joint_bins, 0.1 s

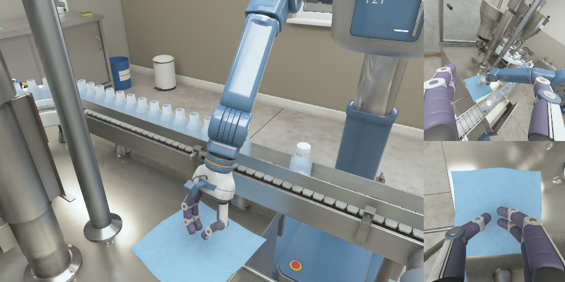R joints 99 -7 56 -17 -25 115, 726 -186 353, 33 -10 -94, -8 -99 7, 10, tips 0 -14 146, 12 12 147, -12 12 147. L joints 167 13 126 99 -47 -27, 563 81 785, 57 -77 -29, -65 -64 41, 126, tips 0 75 145, 12 -74 147, -12 -74 147. Torso joints 845. Camera 1087 100 849, -70 -49 -52, -56 83 -2

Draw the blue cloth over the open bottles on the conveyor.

124 127 123 128 127 131 61 128 118 128 128 137 128 128 138 128 128 128 128 128 128 128 255 128 128 128 128 128 128 128 128 128 128
